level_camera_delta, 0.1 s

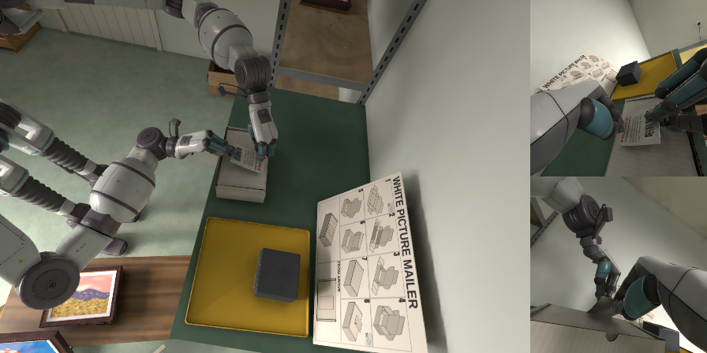R -12 716 494, 92 38 -9, 35 -90 -27, 0, tips 21 47 153, 25 62 154, 8 56 79. L 75 725 498, 7 98 -16, -43 17 89, 0, tips 20 -53 153, 25 -65 155, 9 -56 79. Base. Camera 1692, 11 86 50, 99 -12 0

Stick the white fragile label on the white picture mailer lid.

R500500500t503509497i501497499m500500500 L496513494500500500500t506464482i507535481m500500500 B500500500
